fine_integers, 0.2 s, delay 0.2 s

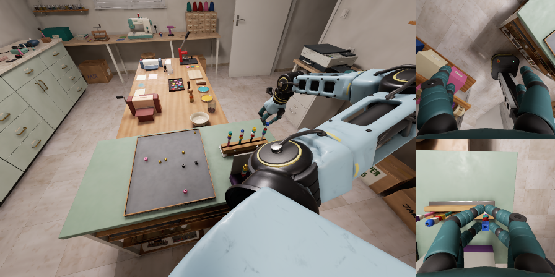R 199 -690 167, 19 -17 -97, -66 -75 0, 0, tips 19 -8 130, 19 5 130, -19 13 131, -19 -14 131. L 402 318 359, 0 0 -100, 0 -100 0, 112, tips 19 66 131, 19 -66 131, -19 -66 131, -19 66 131. Base. Head -54 46. Camera 98 -66 620, 40 -57 -72, -81 -58 0
19905,-68961,16711,28325,-10601,3716,0,1858,-762,13036,1857,550,13035,-1857,1288,13094,-1857,-1352,13127,40214,31830,35898,-31406,-2,33,11170,1856,6609,13105,1857,-6605,13106,-1857,-6605,13106,-1857,6613,13102,0,0,0,-9495,8009

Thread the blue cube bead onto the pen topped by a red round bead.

19891,-68968,14994,28328,-10601,3715,0,1858,-592,12999,1857,188,12920,-1857,750,12924,-1857,-751,12935,40225,31815,35897,-31411,1,27,11170,1856,6609,13105,1857,-6605,13106,-1857,-6605,13106,-1857,6613,13102,0,-1,0,-9490,8008
